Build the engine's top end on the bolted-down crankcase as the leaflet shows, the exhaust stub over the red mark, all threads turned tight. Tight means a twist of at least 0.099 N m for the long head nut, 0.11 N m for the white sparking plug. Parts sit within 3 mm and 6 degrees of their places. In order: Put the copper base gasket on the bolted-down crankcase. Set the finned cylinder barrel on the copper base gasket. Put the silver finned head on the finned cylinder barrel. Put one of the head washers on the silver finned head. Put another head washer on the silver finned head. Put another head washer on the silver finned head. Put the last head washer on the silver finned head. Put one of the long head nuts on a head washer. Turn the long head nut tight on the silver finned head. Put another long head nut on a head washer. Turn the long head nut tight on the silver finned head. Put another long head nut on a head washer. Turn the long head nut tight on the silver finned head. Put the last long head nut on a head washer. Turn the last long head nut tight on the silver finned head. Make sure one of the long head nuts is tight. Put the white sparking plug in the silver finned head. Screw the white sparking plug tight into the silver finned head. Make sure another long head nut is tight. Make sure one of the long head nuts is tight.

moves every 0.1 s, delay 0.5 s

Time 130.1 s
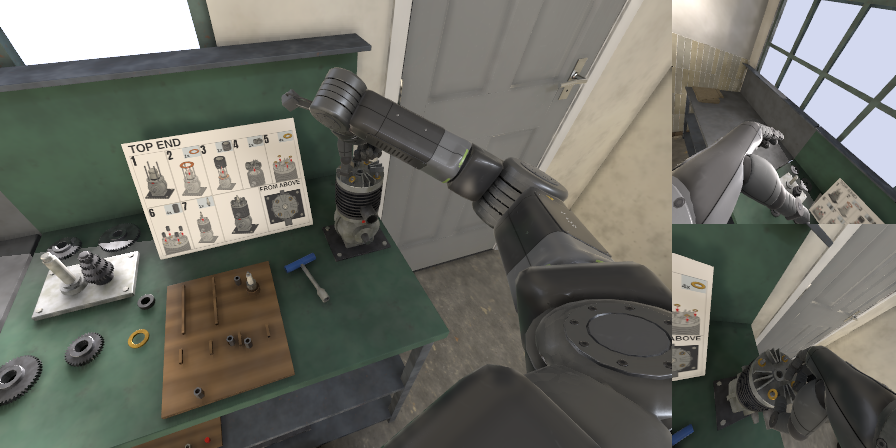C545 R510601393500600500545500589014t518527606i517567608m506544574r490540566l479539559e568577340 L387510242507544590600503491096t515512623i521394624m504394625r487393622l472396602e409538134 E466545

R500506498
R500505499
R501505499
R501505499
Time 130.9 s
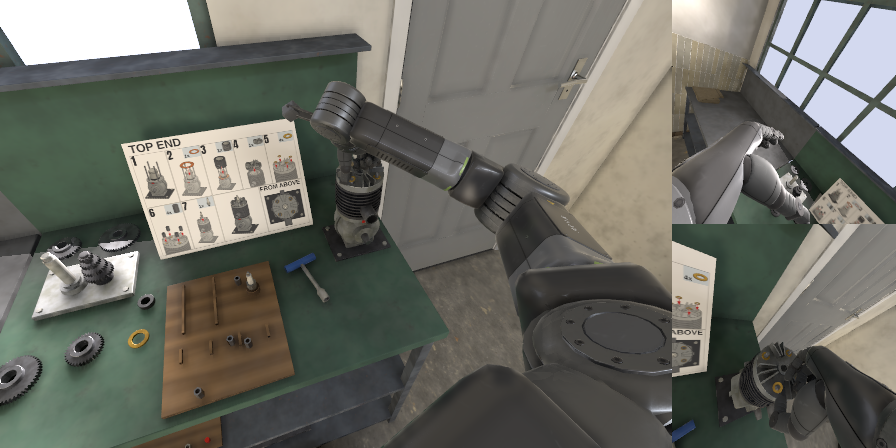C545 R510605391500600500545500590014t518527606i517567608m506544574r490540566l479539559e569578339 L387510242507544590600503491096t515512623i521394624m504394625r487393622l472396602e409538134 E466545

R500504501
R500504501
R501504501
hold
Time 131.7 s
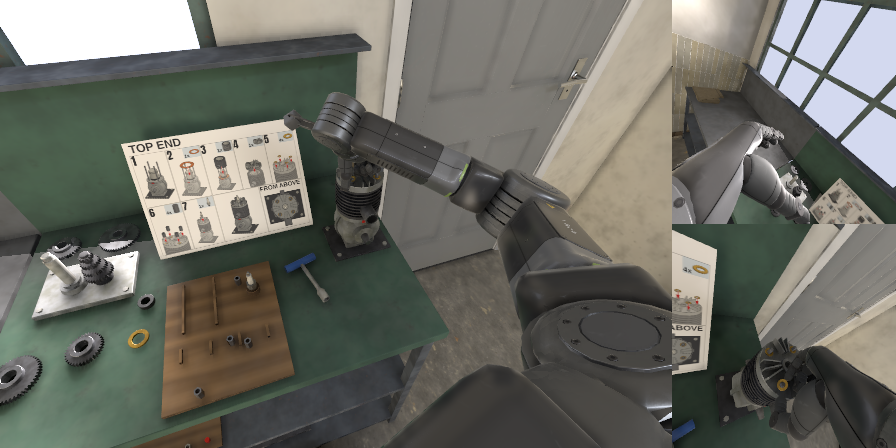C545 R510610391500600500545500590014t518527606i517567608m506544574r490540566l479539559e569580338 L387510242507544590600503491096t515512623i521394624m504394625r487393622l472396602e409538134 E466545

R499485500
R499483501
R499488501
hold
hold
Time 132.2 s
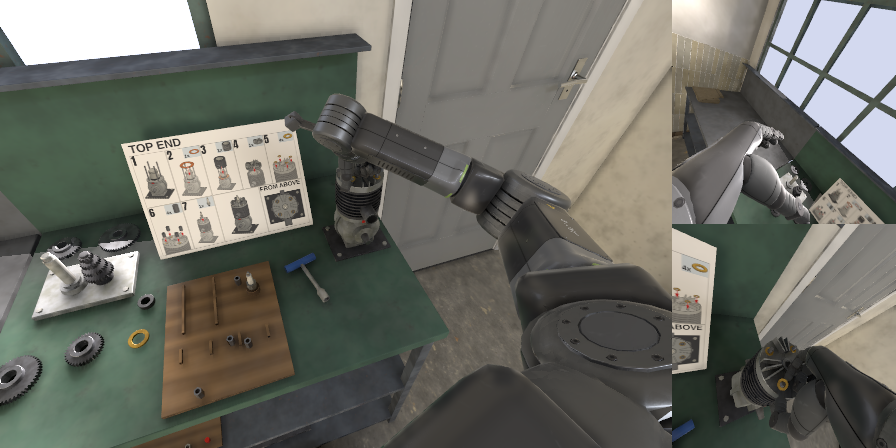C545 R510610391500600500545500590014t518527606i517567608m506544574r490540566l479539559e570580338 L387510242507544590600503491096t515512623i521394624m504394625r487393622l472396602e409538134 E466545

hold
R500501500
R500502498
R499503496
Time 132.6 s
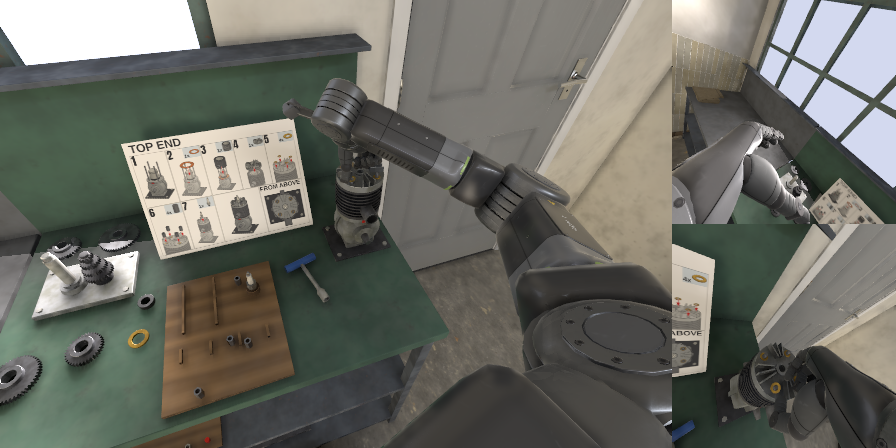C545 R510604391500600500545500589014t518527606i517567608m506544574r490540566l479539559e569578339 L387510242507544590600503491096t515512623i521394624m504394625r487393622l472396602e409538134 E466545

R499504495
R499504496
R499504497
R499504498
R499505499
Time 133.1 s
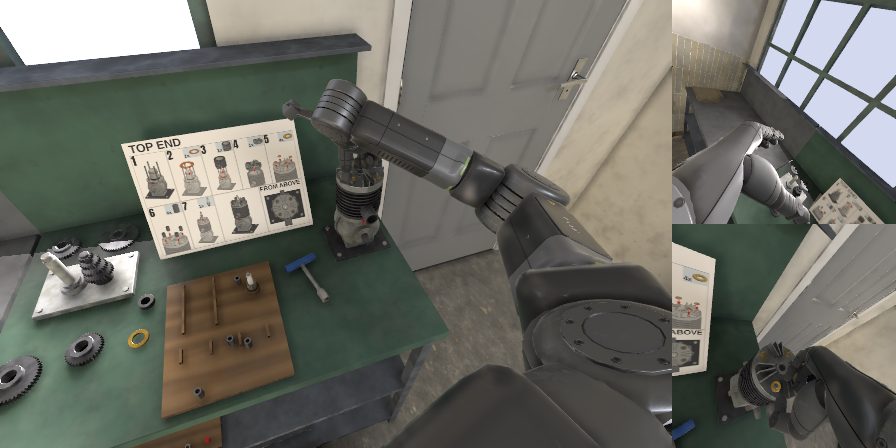C545 R510604390500600500545500590014t518527606i517567608m506544574r490540566l479539559e569579339 L387510242507544590600503491096t515512623i521394624m504394625r487393622l472396602e409538134 E466545

R500505500
R500504501
R501503501
R501503501
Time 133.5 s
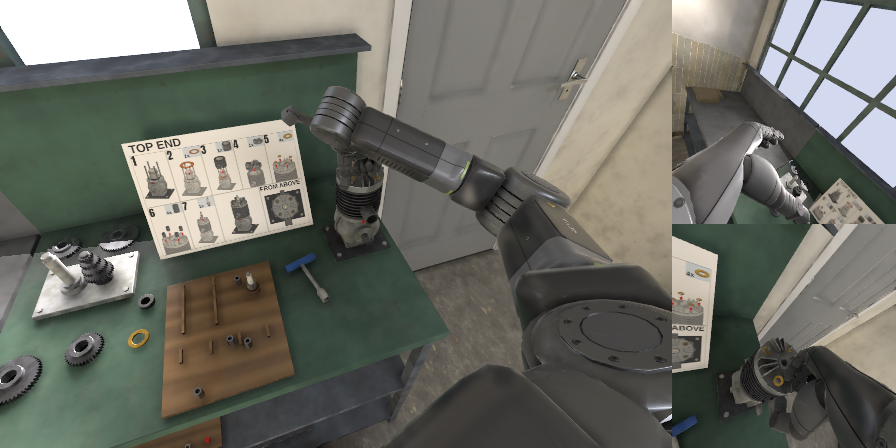C545 R510606388500600500545500589014t518527606i517567608m506544574r490540566l479539559e569579338 L387510242507544590600503491096t515512623i521394624m504394625r487393622l472396602e409538134 E466545

R502503501
R502503501
hold
R499500501
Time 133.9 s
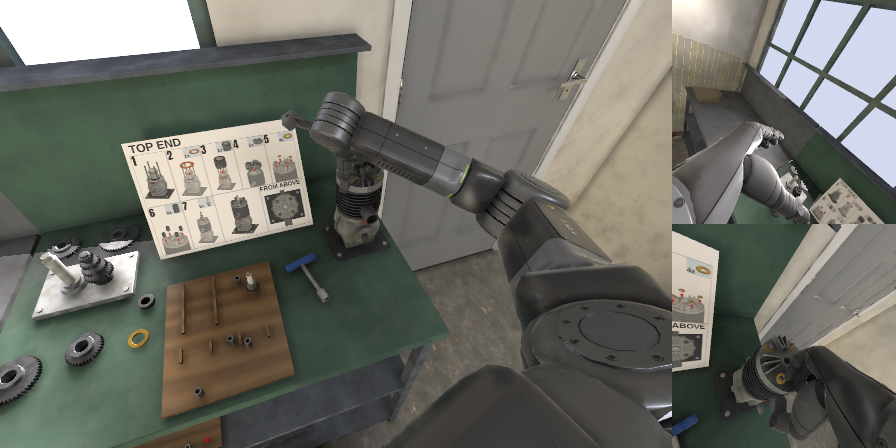C545 R509608388500600500545500590014t518527606i517567608m506544574r490540566l479539559e569580338 L387510242507544590600503491096t515512623i521394624m504394625r487393622l472396602e409538134 E466545

R499498501
hold
hold
hold
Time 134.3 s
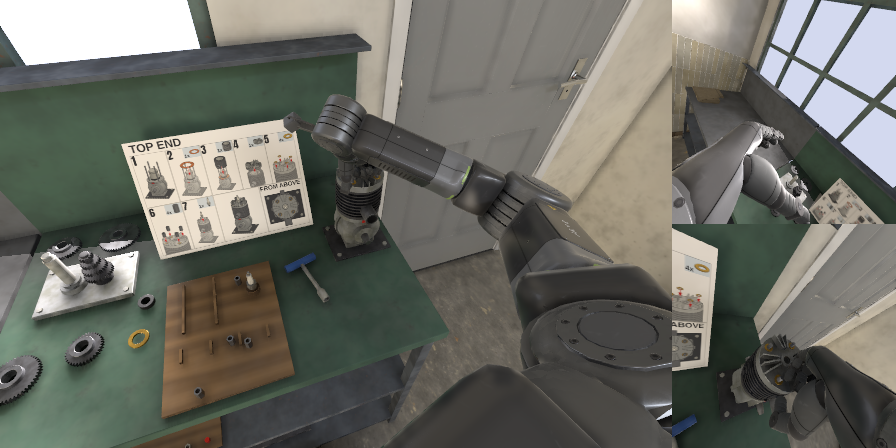C545 R510609388500600500545500589013t518527606i518567607m506544574r490540566l479539559e570581338 L387510242507544590600503491096t515512623i521394624m504394625r487393622l472396602e409538134 E466545

hold
R499495500
R499489500
R499484500
R500482501
R500487501
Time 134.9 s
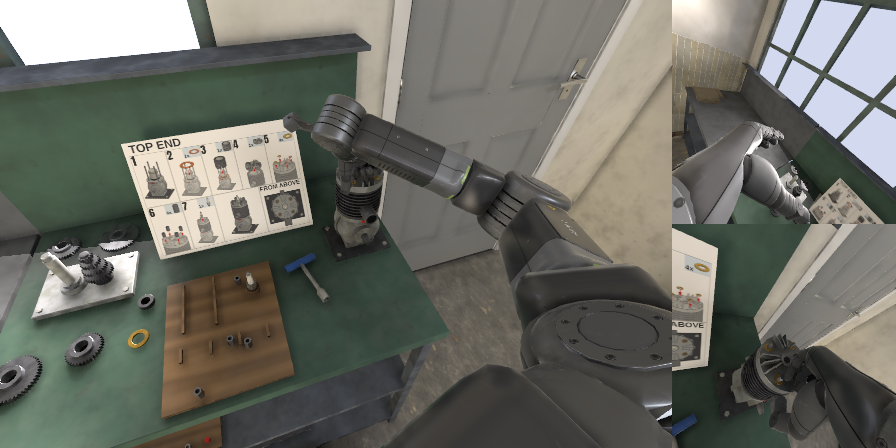C545 R510609388500600500545500589014t518527606i517567608m506544574r490540566l479539559e570581337 L387510242507544590600503491096t515512623i521394624m504394625r487393622l472396602e409538134 E466545

hold
hold
hold
Rt500499501i500501502
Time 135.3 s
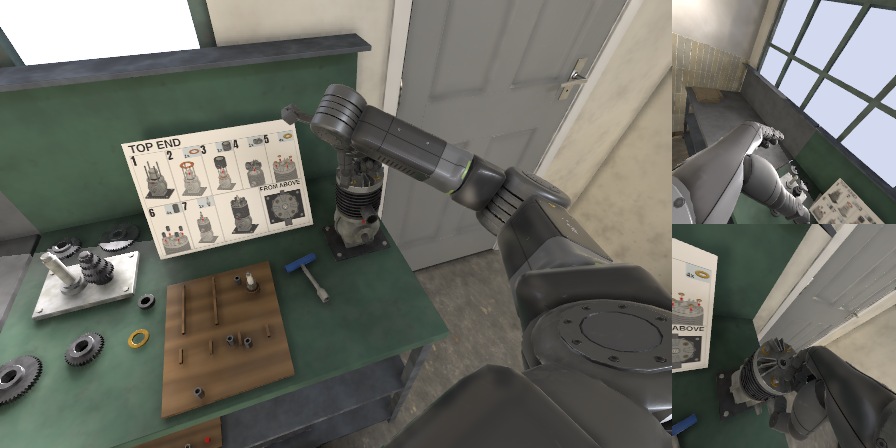C545 R510604388500600500545500590014t518527606i517567608m506544574r490540566l479539559e569579338 L387510242507544590600503491096t515512623i521394624m504394625r487393622l472396602e409538134 E466545

Rt500494509i498509511
Rt500480517i497523517
Rt499470515i498530512
Rt500469506i500523504
Rt498481500i501514499
hold
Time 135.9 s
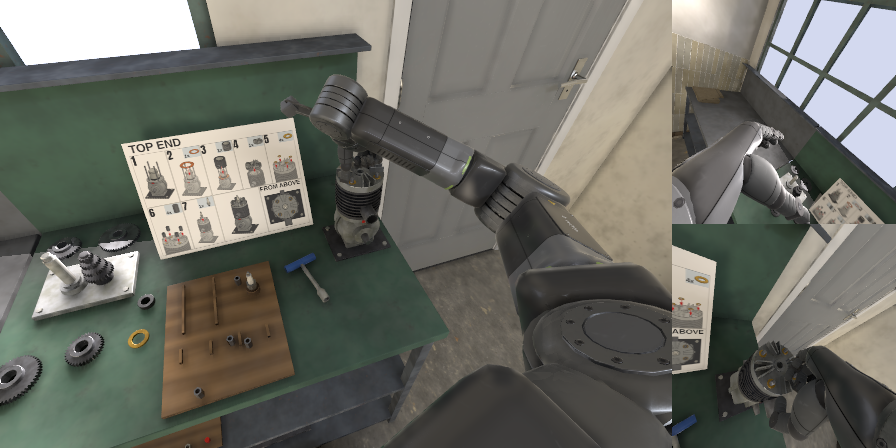C545 R510602388500600500545500589015t518526607i517568610m506544574r490540566l479539559e569578339 L387510242507544590600503491096t515512623i521394624m504394625r487393622l472396602e409538134 E466545

hold
Rt499499500
R495496494500498500500t500509501i500495501
R486491484500494500500t500512501i500489501
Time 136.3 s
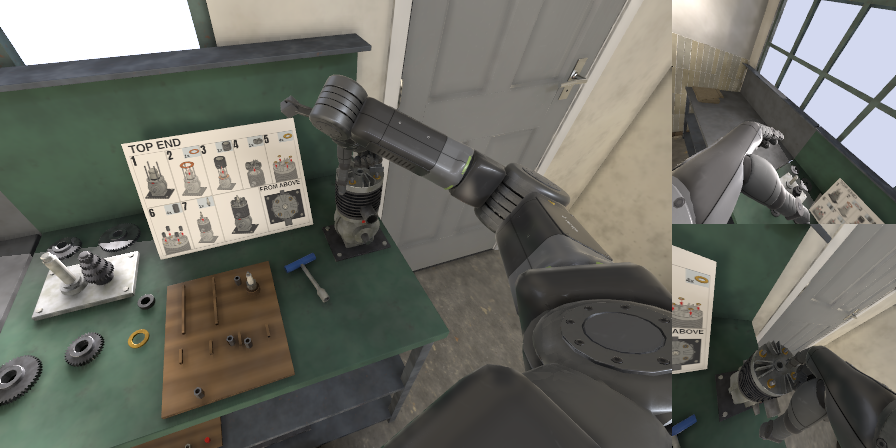C545 R510602388500600500545500590065t517493624i515602625m506544574r490540566l479539559e569578339 L387510242507544590600503491096t515512623i521394624m504394625r487393622l472396602e409538134 E466545

R476489472500489500500t500514501i500488501e496489505
R468492463500485500500i500488500e496482507
R465498459500484500500i500487500e494479508
R464504458500484500500i500487500e491481508
R466511459499484500500t500502498i500487500e488484507
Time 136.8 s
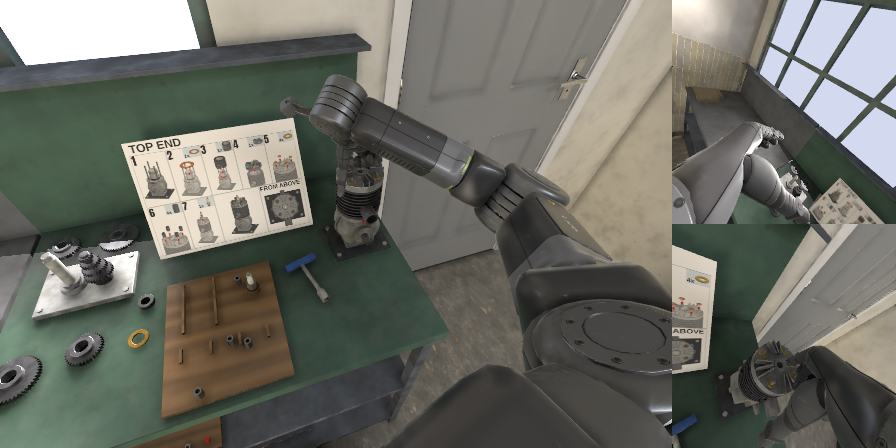C545 R509602387500600500544500590069t515489623i515604624m506544574r490540566l479539559e568578339 L387510242507544590600503491096t515512623i521394624m504394625r487393622l472396602e409538134 E466545

R466516459499483500500t500508499i500488500e484496505
R467520461499483500500t500511500i500490500e480506503
R467523461499484501500t500512500i500496500
R469525463500484501500t500511500i500497500
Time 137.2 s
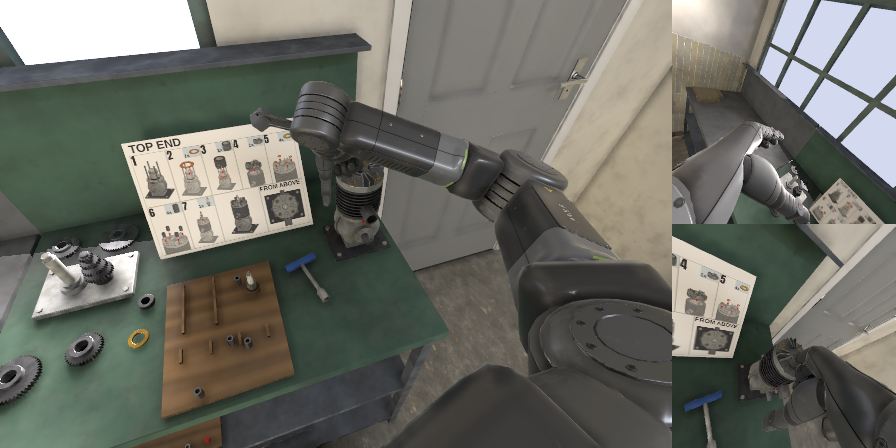C545 R497599373500600501526499597045t516505626i515587625m506544574r490540566l479539559e566573341 L387510242507544590600503491096t515512623i521394624m504394625r487393622l472396602e409538134 E466545

R469527463500484500500t500510500
R470529464499484500500t500502499i500494499
R470531464499483500500t501515497i502481495m500500498r500500498l500500498
R471530465500483500500t499503500i499500500m500500501r499500500l501500500e477516495
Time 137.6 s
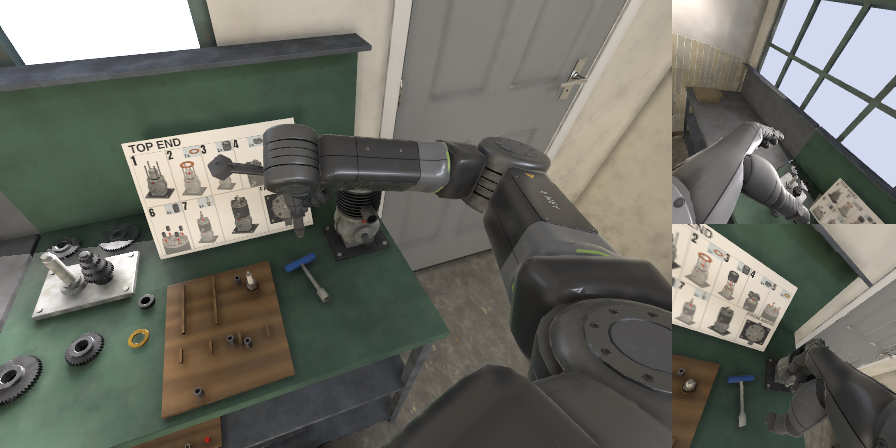C545 R483605356501600501503499600031t516511624i515571625m506543574r490540566l479539559e559570344 L387510242507544590600503491096t515512623i521394624m504394625r487393622l472396602e409538134 E466545

R471531465500484501500t500511498i501493498m500500499r500500499l501500500e476515494
R471532465500484501500t499496501i499510502m500500501r500500501l500500501
R472532466500484500500
R471531466500484500500
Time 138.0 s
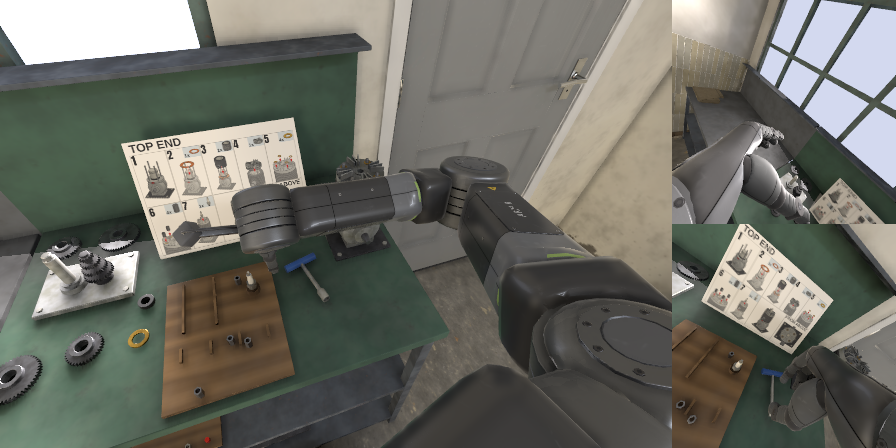C545 R472614342500600501483499599019t516522624i516569625m506543574r490540566l479539559e549578343 L387510242507544590600503491096t515512623i521394624m504394625r487393622l472396602e409538134 E466545

R471531465499484501500t500498501i499503501
R471530465499483501500
R471529465500483501500
R474525469500486501500
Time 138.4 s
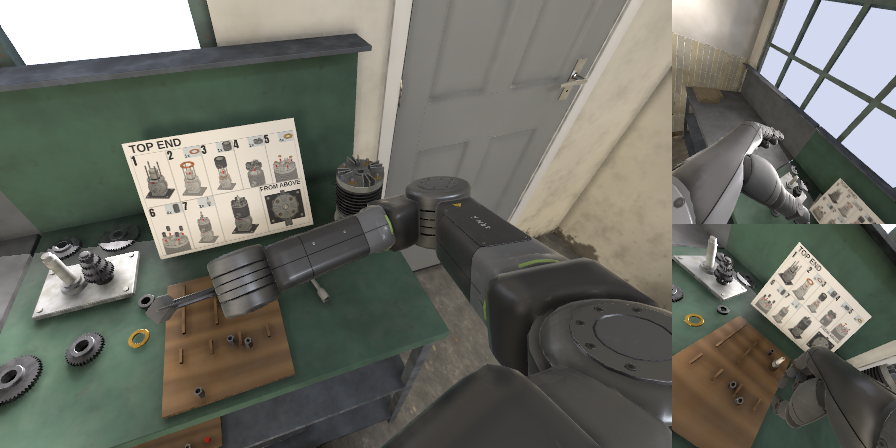C545 R459627327500600500460500592005t515531623i516559623m506544574r490540565l479539559e539585340 L387510242507544590600503491096t515512623i521394624m504394625r487393622l472396602e409538134 E466545

R479519475500489501500
R487512484500493500500
R495504494
R500500500499499500500
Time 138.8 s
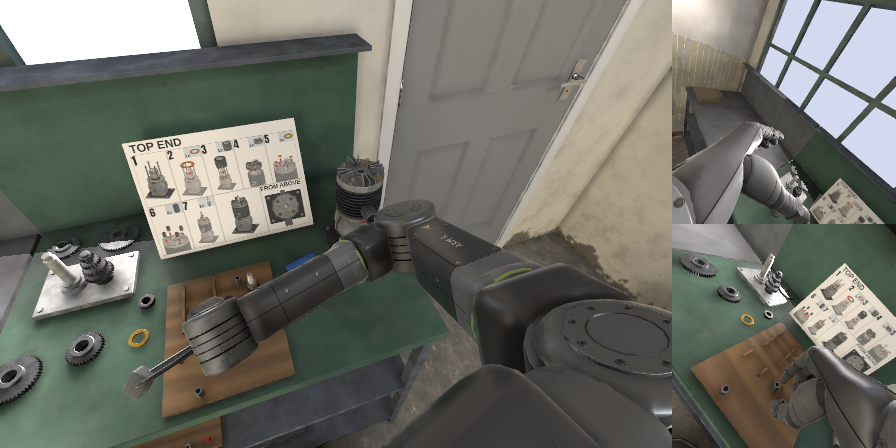C545 R446642311500600500437500578015t515526624i515568626m506543574r490540566l478539559e528593335 L387510242507544590600503491096t515512623i521394624m504394625r487393622l472396602e410538134 E466545

hold
hold
R500508501
R500516500500500501500
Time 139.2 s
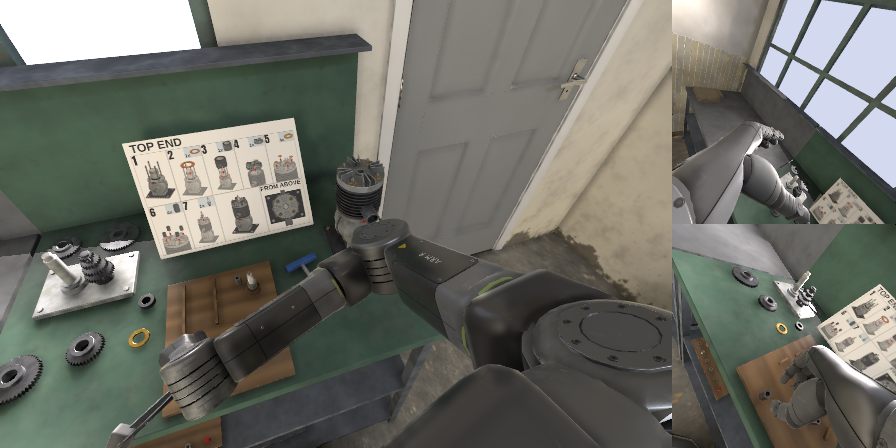C545 R437650300500600501425500566015t515526625i515568626m506543574r490540566l478539559e521598330 L387510242507543590600503491096t515512623i521394624m504394625r487393622l472396602e410538135 E466545

R500518500
R500514501
R500511501
R501509501e499501499
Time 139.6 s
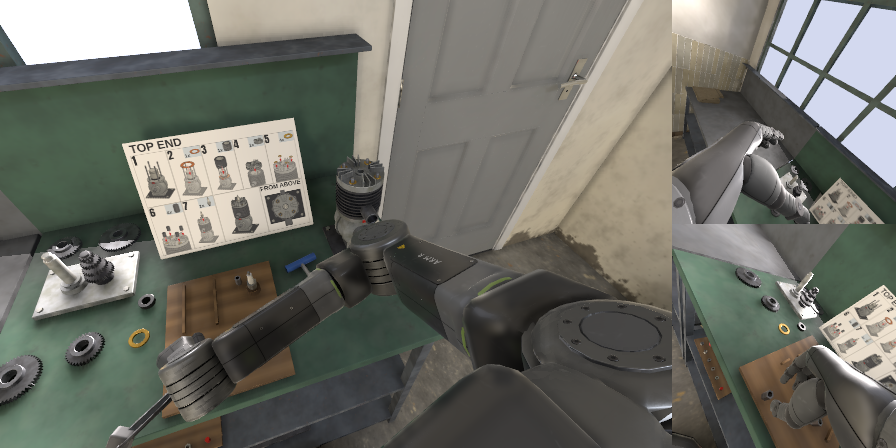C545 R436651300500600500425500566015t515526625i515568626m506543574r490540566l478539559e521598329 L387510242507544590600503491096t515512623i521394624m504394625r487393622l472396602e410538134 E466545

R500505501
hold
hold
hold
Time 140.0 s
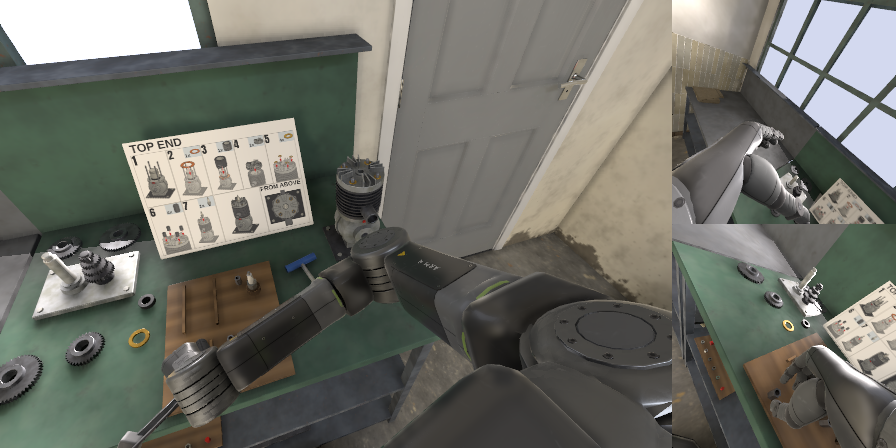C545 R436657300500600500425500566015t515526625i515568626m506543574r490540566l478539559e521600328 L387510242507543590600503491096t515512623i521394624m504394625r487393622l472396602e410538135 E466545

Rt500506500i500494500
hold
Rt500506500i500494500
Rt500505500i501494500
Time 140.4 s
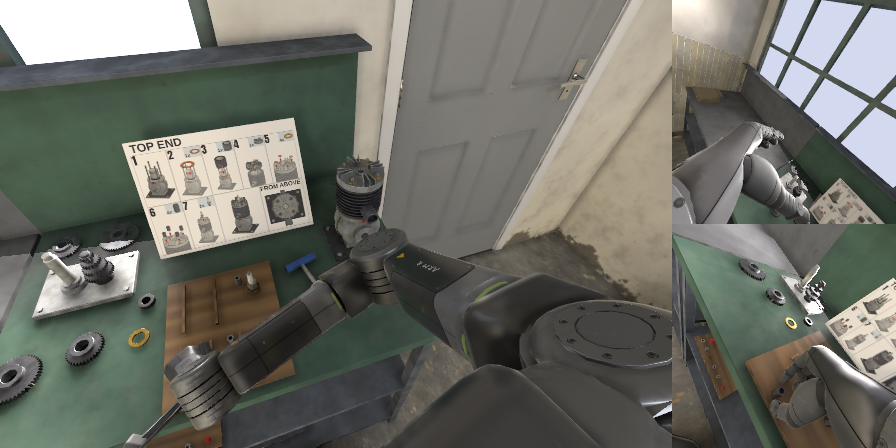C545 R436660299499600500425499566015t515526625i515568626m506543574r490540566l478539559e521601327 L387510242507543590600503491096t515512623i521394624m504394625r487393622l472396602e410538135 E466545

Rt500505500i501494500
Rt500505500i501494500
Rt500503499i500496499
R501500501t501508497i501491496m500500498r500500498l501500499
Rt501514495i502486494m500500497r500500497l501500497
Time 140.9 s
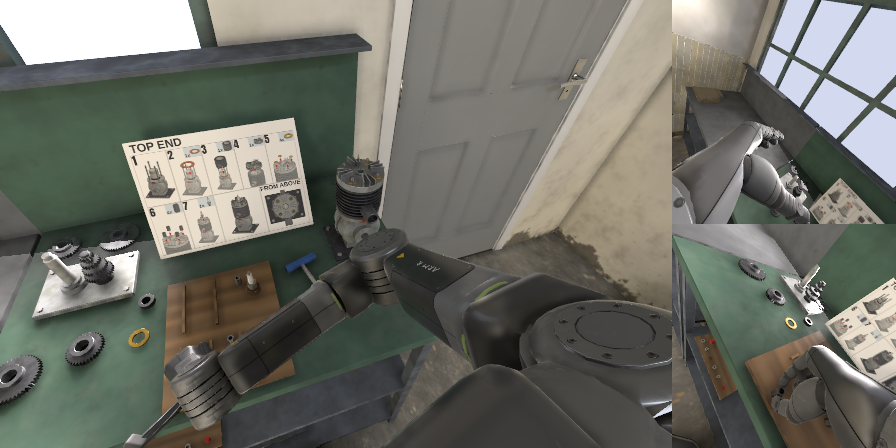C545 R436660299499600500425499566005t515532625i515562626m506543574r490540566l478539559e521601327 L387510242507543590600503491096t515512623i521394624m504394625r487393622l472396602e410538135 E466545

Rt502515495i503486495m500500497r500500497
R500497501m500500497r500500497l501500497
R500494501i502486495m500500497r500500497
R500488501m500500497r500500497l500500498
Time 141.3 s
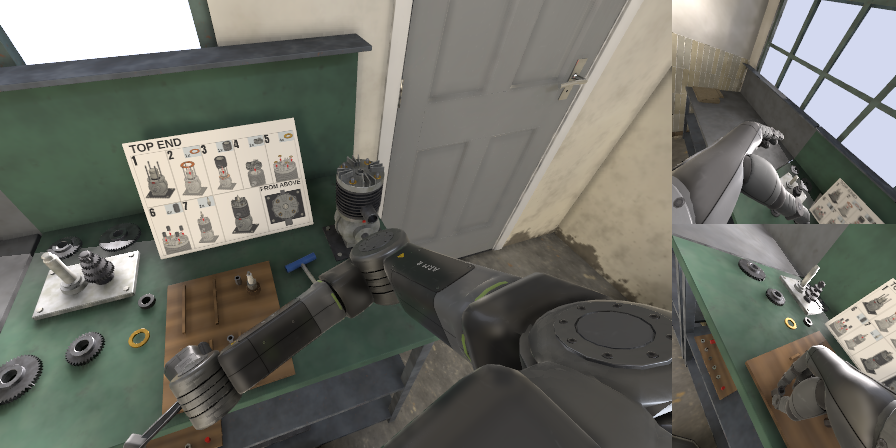C545 R436659299499600500425499566002t515534625i516559626m506543574r490540566l478539559e521601327 L387510242507543590600503491096t515512623i521394624m504394625r487393622l472396602e410538135 E466545

R501483501m500500497r500500497l500500498
R500480501
R500481501m500500497r500501497l500501498
R500485501
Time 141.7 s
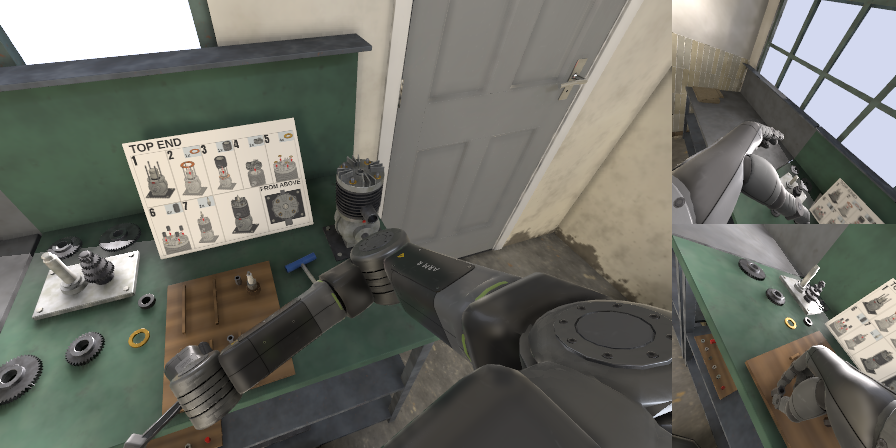C545 R436659299499600500425499566001t515535624i517558626m506544570r490540562l479539556e521601327 L387510242507543590600503491096t515512623i521394624m504394625r487393622l472396602e410538134 E466545

Rm500500497
Rr499501499l500501499
hold
Rm500501498r499501499l500501499
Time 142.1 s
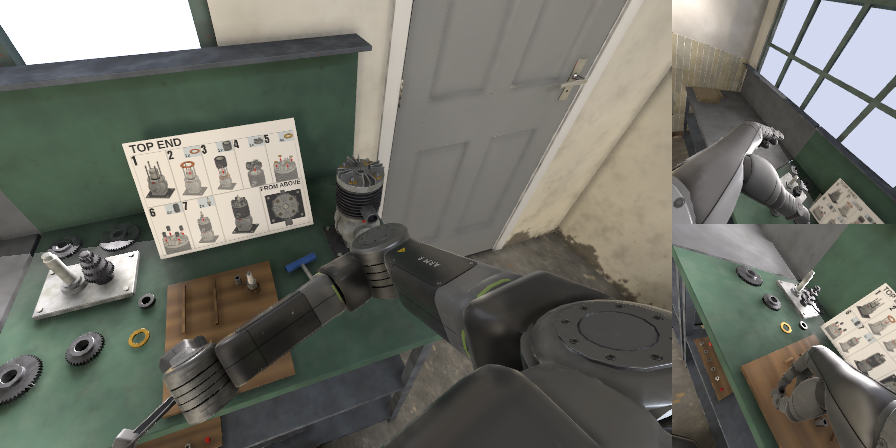C545 R436652300499600500425499566001t515535624i516558625m506544567r491540559l479539553e521599329 L387510242507543590600503491096t515512623i521394624m504394625r487393622l472396602e410538135 E466545

R502498502
R510492511500499500500e510491509
R520485523500498500500e523484517
R528479533500498500500e535479522
R532475537499498500500
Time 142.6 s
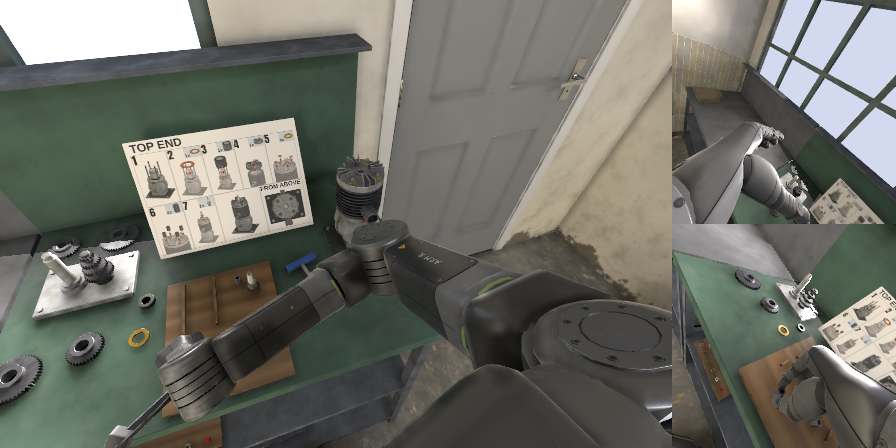C545 R436650300499600500425499566001t515535624i516558625m506544564r490542557l478541551e521598330 L387510242507543590600503491096t515512623i521394624m504394625r487393622l472396602e410538134 E466545

R533471538499497500500
R534470538500497500500
R533471537500497499500e546469512
R532470537500497499500e546467509
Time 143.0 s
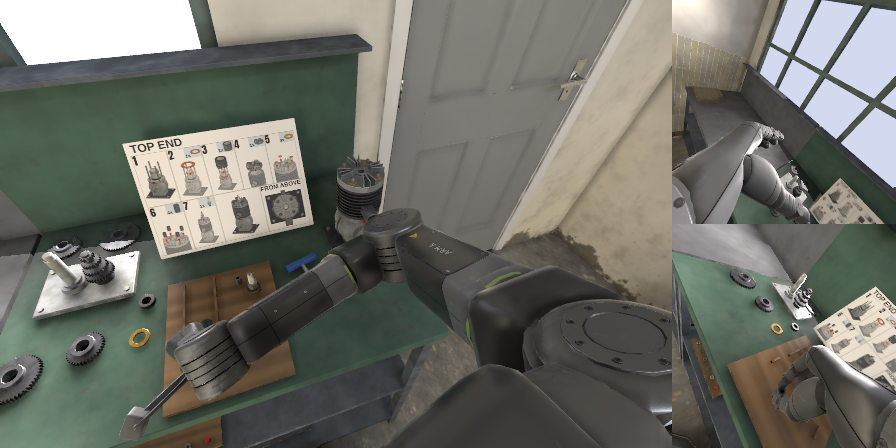C545 R442646305500600500424499564001t515535624i516558625m506545562r490542556l478542551e526594333 L387510242507543590600503491096t515512623i521394624m504394625r487393622l472396602e410538135 E466545

R532470537500497500500
R533470537500497500500
R534470538500497500500
R534470539499497500500
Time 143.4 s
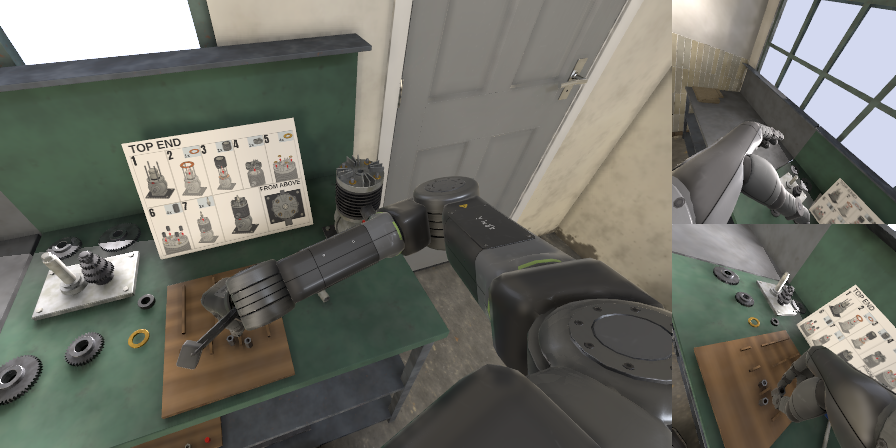C545 R453636319499600500421499562001t515535624i516558625m506545562r490542556l478542551e544584341 L387510242507544590600503491096t515512623i521394624m504394625r487393622l472396602e409538134 E466545

R534472539
R533473539500498500500
R533474539500497500500
R534474540500497499500
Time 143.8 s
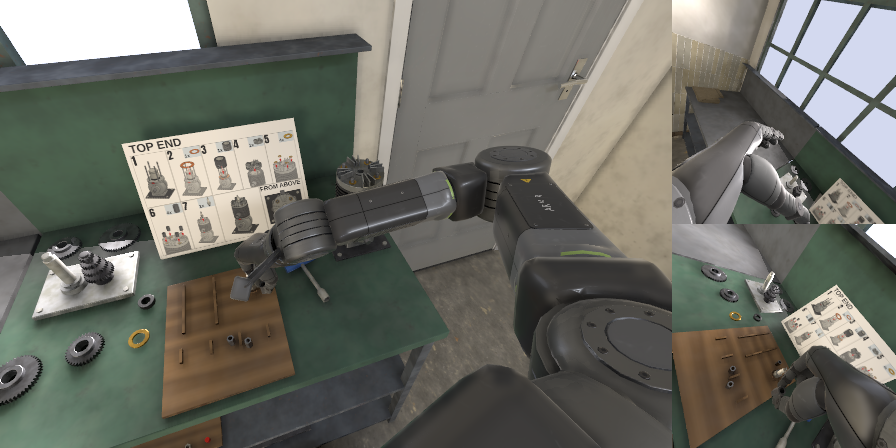C545 R468622335499600501418499558001t515535624i516558625m506545562r490542556l478542551e563572342 L387510242507543590600503491096t515512623i521394624m504394625r487393622l472396602e409539134 E466545

R535476540500497499500
R536479541500497500500e523486486
R536483542500497500500
R537485543500497500500
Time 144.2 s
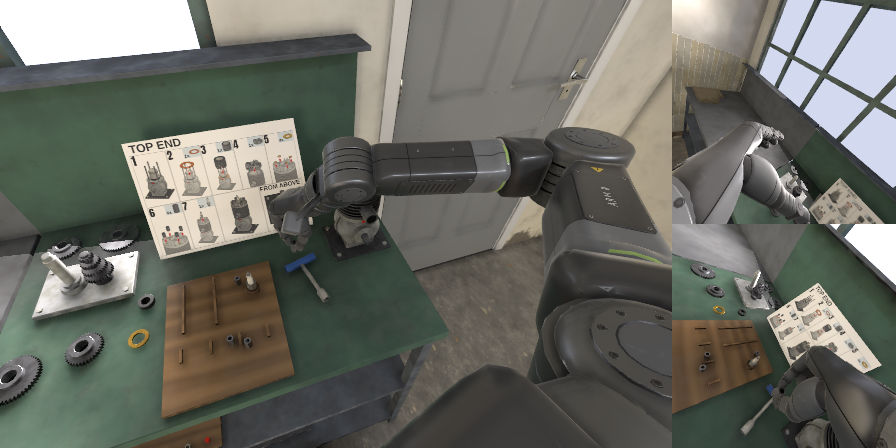C545 R482610351499600500416499555001t515535624i516558625m506545562r490542556l478542551e580563338 L387510242507543590600503491096t515512623i521394624m504394625r487393622l472396602e409538134 E466545

R537490542500497499500
R537494543500497499500
R537500543500497500500
R536505542500497500500
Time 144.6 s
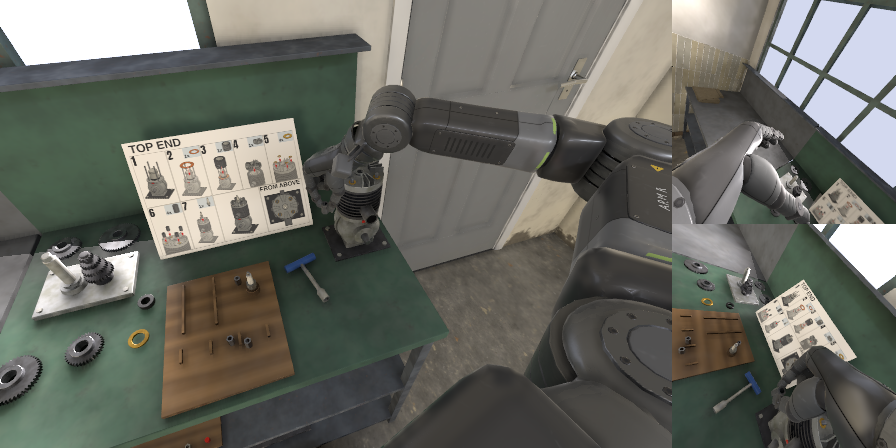C545 R497601367500600500414500551001t515535624i516558625m506545562r490542556l478542551e591557332 L387510242507543590600503491096t515512623i521394624m504394625r487393622l472396602e409538134 E466545

R530509534
R520509524
R510506513501499499500
hold
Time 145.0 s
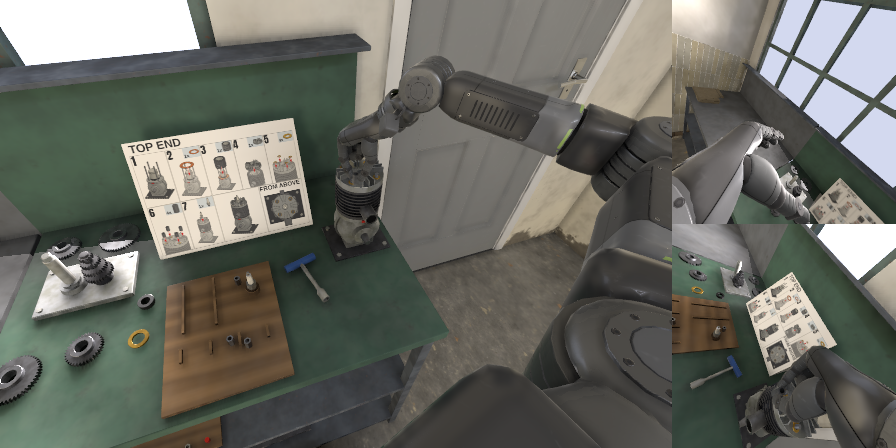C545 R512597385500600500412500548001t515535624i516558625m506545562r490542556l478542551e596555328 L387510242507544590600503491096t515512623i521394624m504394625r487393622l472396602e409538134 E466545

hold
hold
hold
hold
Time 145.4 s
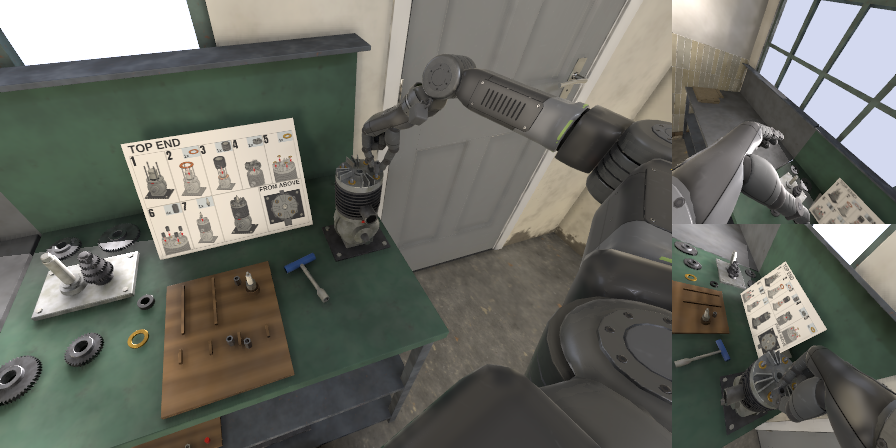C545 R524601397500600499411500546001t515535624i516558625m506545562r490542556l478542551e595556329 L387510242507544590600503491096t515512623i521394624m504394625r487393622l472396602e409538134 E466545

hold
R498499501
hold
hold
hold
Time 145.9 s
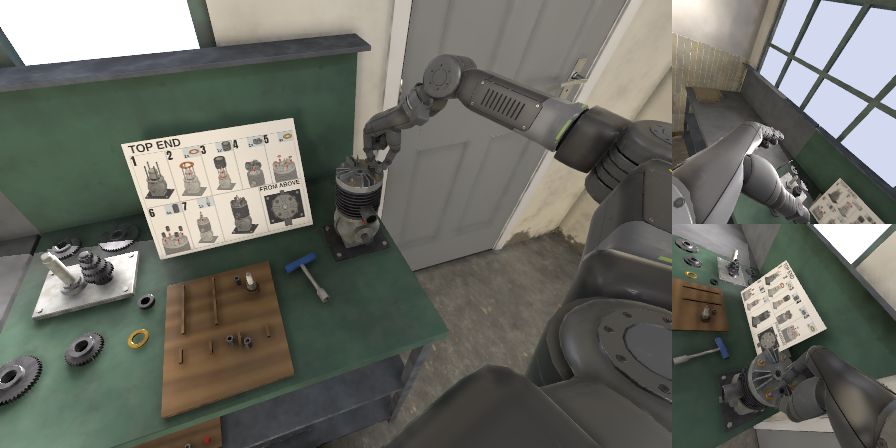C545 R524601398500600500411500545001t515535624i516558625m506545562r490542556l478542551e595557329 L387510242507544590600503491096t515512623i521394624m504394625r487393622l472396602e409538134 E466545

hold
R499501500
R498502500499500501500
R499503501
R499503501
R499504500
R499505500
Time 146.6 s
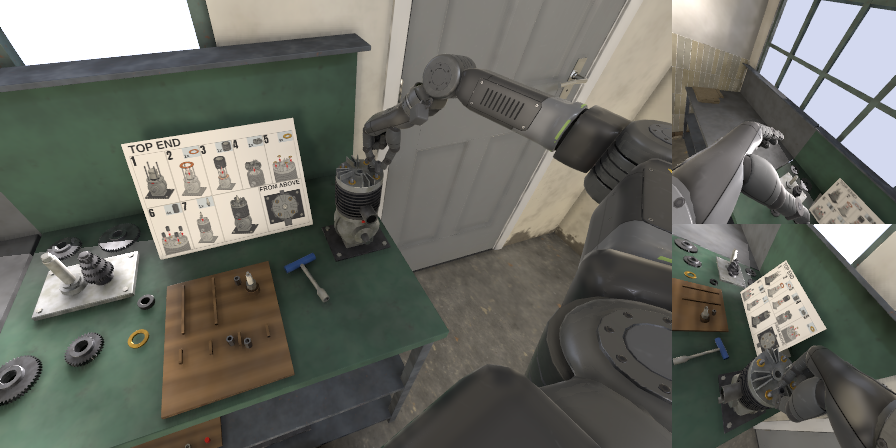C545 R524601398500600500411500545001t515535624i516558625m506545562r490542556l478542551e594557329 L387510242507544590600503491096t515512623i521394624m504394625r487393622l472396602e409538134 E466545

R500505501
R499505501
R499504500
R499504500
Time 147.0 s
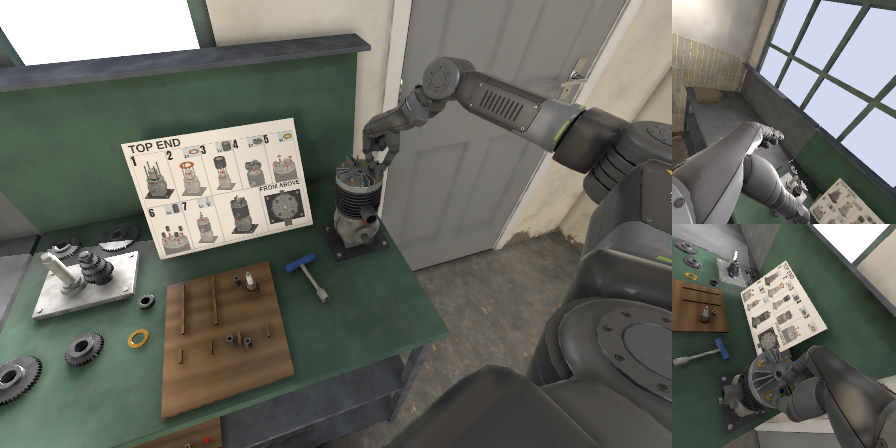C545 R523602398499600499411500545001t515535624i516558625m506545562r490542556l478542551e594557329 L387510242507544590600503491096t515512623i521394624m504394625r487393622l472396602e409538134 E466545

hold
R499500501
hold
hold
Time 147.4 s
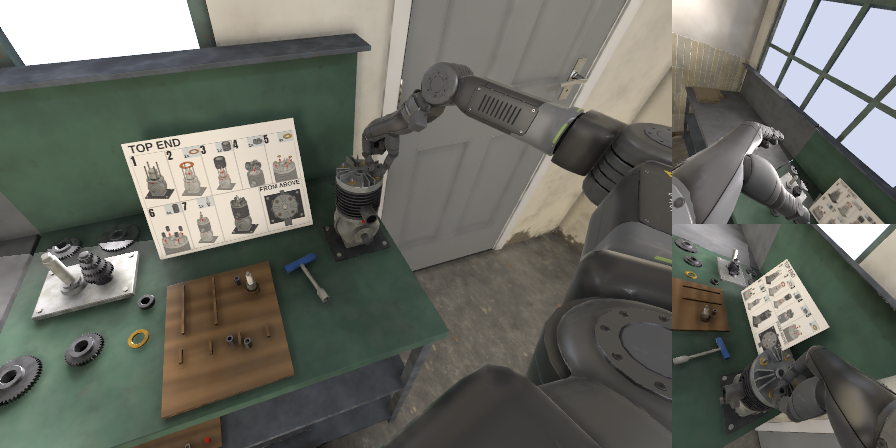C545 R523604398499600499411500545001t515535624i516557625m506545562r490542556l478542551e594557329 L387510242507544590600503491096t515512623i521394624m504394625r487393622l472396602e409538134 E466545

hold
hold
hold
Rt502513496i502489496r500501499
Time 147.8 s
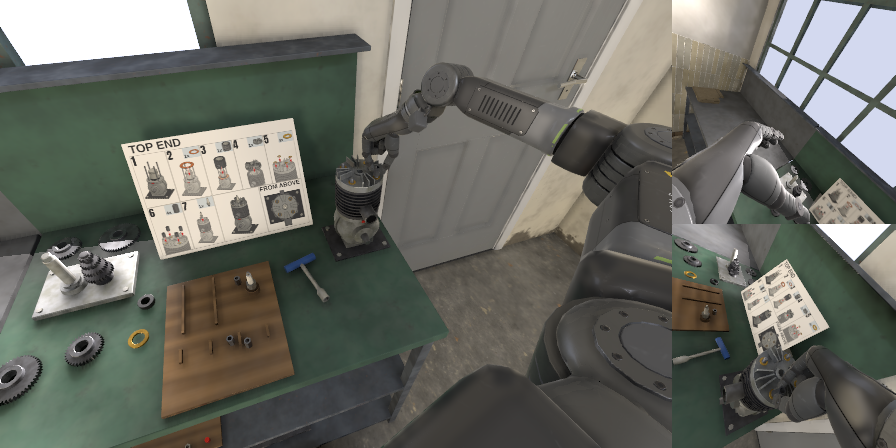C545 R523604398499600499411500545001t515535624i516557625m506545562r490542556l478542551e594557329 L387510242507544590600503491096t515512623i521394624m504394625r487393622l472396602e409538134 E466545

Rt501505499i501495499r500501500
Rt500499500i500501500r500499500
Rt500499500r500499500
Rt500498500i500502500
Rt500498500
Rt500496500i499504500
Rt500497500m500500501r500500501l500500501
Rt500499500m500499505r500499502l500499504
Rm500497506r500499505l500499503
R500499500m500500505l501498505
R502500493503500504500m500500503l500500503
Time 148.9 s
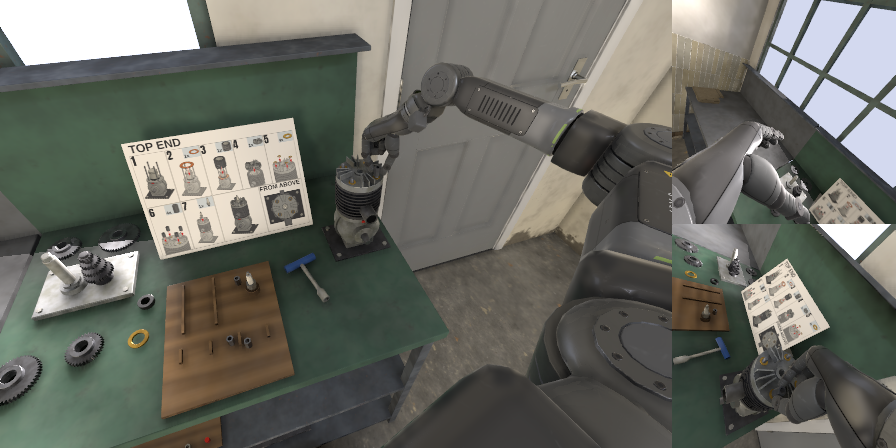C545 R523604398499600499411500545006t515532625i516560626m506545562r490542556l478542551e594557329 L387510242507544590600503491096t515512623i521394624m504394625r487393622l472396602e409538134 E466545

R504500484506500509500m500500502r500501504l500500503
R510501494505500509500m500500502
R514500514m500500502r500500502
R503498524m500500502r500500502l501500501
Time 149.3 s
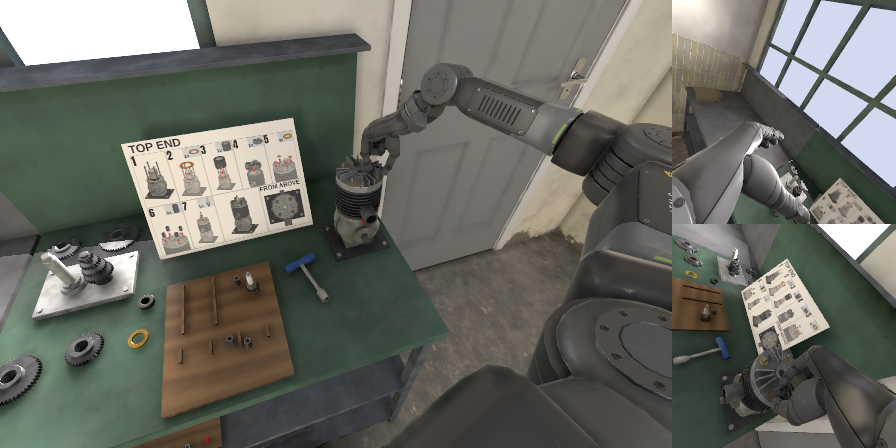C545 R523604398499600499411500545009t515530625i515564626m507544565r490541558l478541553e594557329 L387510242507544590600503491096t515512623i521394624m504394625r487393622l472396602e409538134 E466545

R489496522m500500502
R478496503i500496499m500500502r500499501l501499501
R480498483i500499500m500500502r500499501
R495500476m499501502
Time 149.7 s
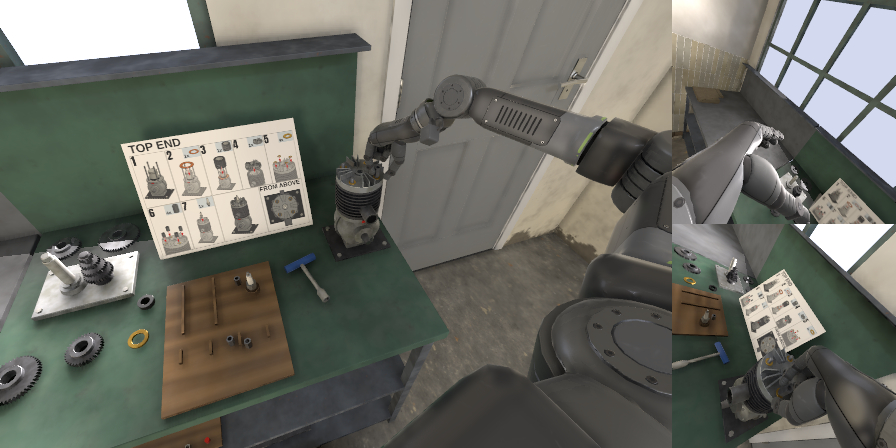C545 R525604394491599505411489545009t515530625i515565626m507543570r490541564l478540558e601557324 L387510242507544590600503491096t515512623i521394624m504394625r487393622l472396602e409538134 E466545

R509503478t507504500
R519503498t505505499
R519502518500500500500t501501499
R504499525
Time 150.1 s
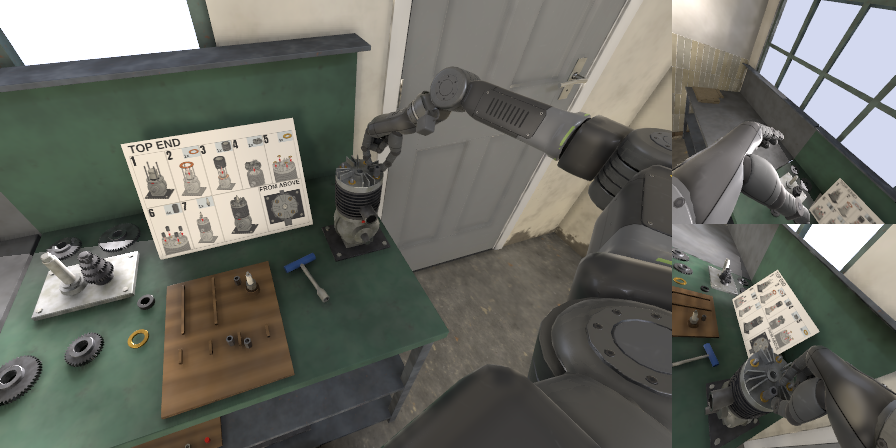C545 R522603400489599505411488545009t514529625i515564626m507543572r490541566l479540559e596558327 L387510242507544590600503491096t515512623i521394624m504394625r487393622l472396602e409538134 E466545

R491497523i499496498
R479496503
R480497483
R494500475i500501500
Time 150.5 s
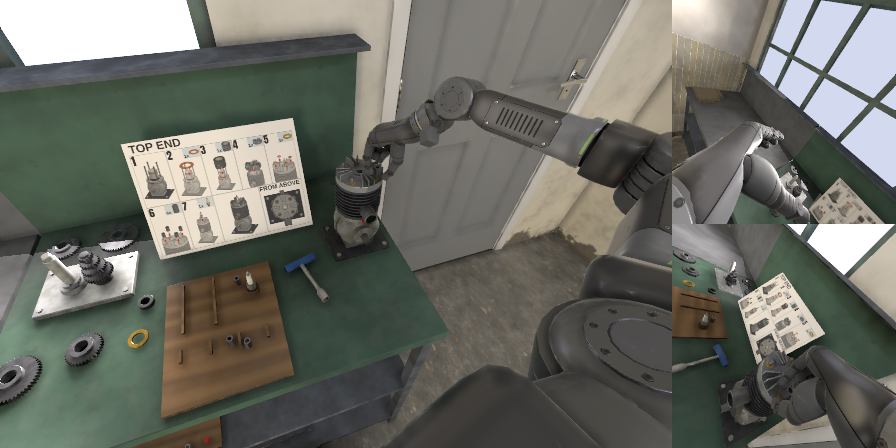C545 R525604394490599506411488545009t515530625i515564626m506544574r490540566l479539559e601557324 L387510242507543590600503491096t515512623i521394624m504394625r487393622l472396602e409538135 E466545

R509503478t507504501
R518503498
R519502518t501501500
R504499525
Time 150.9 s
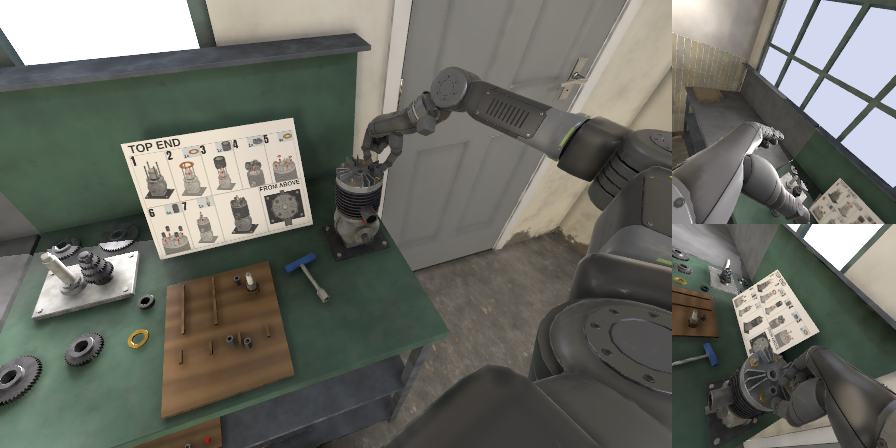C545 R522603400489599505411488544009t514529624i515563625m506544574r490540566l479539559e596559327 L387510242507544590600503491096t515512623i521394624m504394625r487393622l472396602e409538134 E466545

R491497523e485501513
R479497503i499497500e491498508
R480497483i500499500
R494500475i500499500
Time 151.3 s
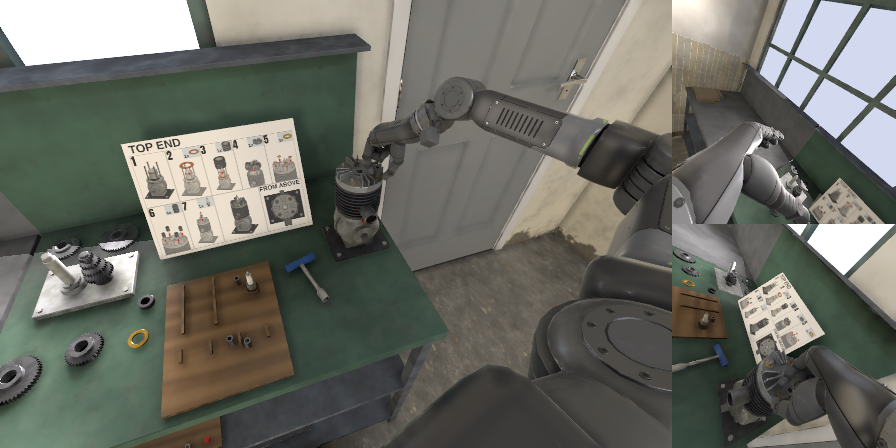C545 R525604394490599506411488545009t515530625i516563625m506544574r490540566l479539559e601557324 L387510242507543590600503491096t515512623i521394624m504394625r487393622l472396602e409538135 E466545

R509503478
R519504498t504504500
R519502518t501501500
R503499525
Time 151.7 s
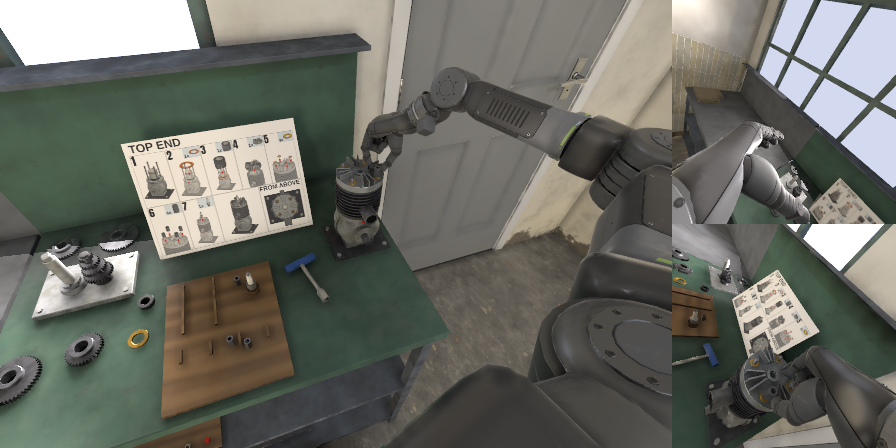C545 R523603401489599505411488544009t516530624i515565625m506544574r490540566l479539559e596558328 L387510242507544590600503491096t515512623i521394624m504394625r487393622l472396602e409538134 E466545

R491497523t499500500
R480496503
R480497483
R494500475
